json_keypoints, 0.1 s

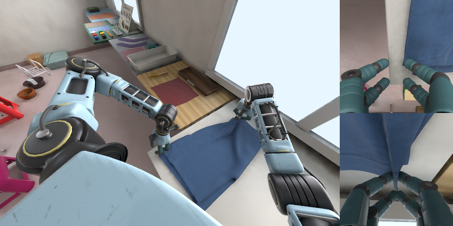R 641 -63 77, 40 -10 -91, 24 97 0, 0, tips 18 -10 132, 19 6 133, -19 6 132, -19 -4 133. L 254 212 20, -24 9 -97, -37 -93 0, 22, tips 18 19 131, 19 -19 131, -19 -19 131, -19 19 131. Base. Head 35 52. Camera 115 44 559, 50 35 -79, 57 -82 0
{"right": {"points": [593.3, -51.5, 186.8, 638.4, -73.0, 77.2, 643.2, -53.6, 77.2], "thumb": [18.2, -9.8, 132.0], "index": [18.6, 5.9, 132.6], "middle": [-18.6, 5.5, 131.7], "ring": [-18.6, -3.8, 132.5]}, "left": {"points": [282.6, 201.2, 136.4, 246.0, 192.7, 20.5, 261.7, 232.0, 20.4], "thumb": [18.3, 19.2, 131.2], "index": [18.6, -19.3, 130.9], "middle": [-18.6, -19.4, 131.4], "ring": [-18.6, 19.4, 131.3]}, "base": [0.0, 0.0, 0.000], "head": [0.608, 0.906]}

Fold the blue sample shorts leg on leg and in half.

{"right": {"points": [594.2, -44.2, 174.5, 639.3, -65.7, 64.9, 644.1, -46.3, 64.9], "thumb": [18.2, 17.9, 116.1], "index": [18.6, -32.7, 103.7], "middle": [-18.6, -29.2, 104.6], "ring": [-18.6, 33.3, 103.0]}, "left": {"points": [282.3, 201.3, 134.7, 244.9, 192.3, 19.0, 261.3, 233.1, 18.8], "thumb": [18.1, 21.0, 131.9], "index": [18.6, -20.1, 131.3], "middle": [-18.6, -20.1, 131.3]}}
